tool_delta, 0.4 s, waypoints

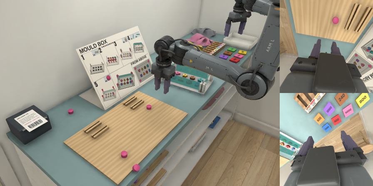R 565 457 1312, 0 100 0, 93 0 37, 94. L 104 562 857, 1 100 0, -78 0 62, 37. Base. Camera 655, 0 57 82, 100 -1 0

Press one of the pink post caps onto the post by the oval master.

R500500500 L566522512499501501500 B500500500
